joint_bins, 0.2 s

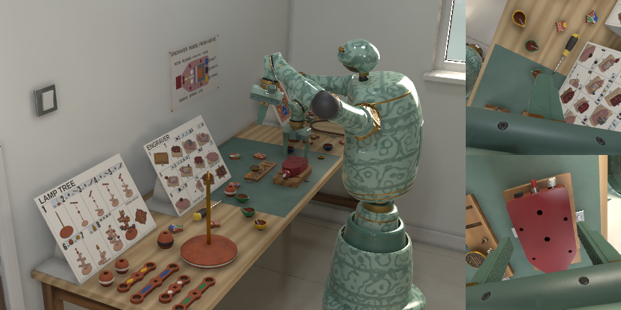R joints 99 25 -97 125 114 -101 59, 363 -56 107, 0 1 -100, -96 28 0, 86. L joints 153 59 -112 111 151 -129 3, 457 336 376, 20 18 -96, 98 -1 20, 0. Torso joints 246. Base. Camera 117 2371 1079, 20 -91 -38, -98 -21 1

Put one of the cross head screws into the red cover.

138 118 127 104 138 133 153 127 128 128 128 128 128 128 128 1 128 128 128 128
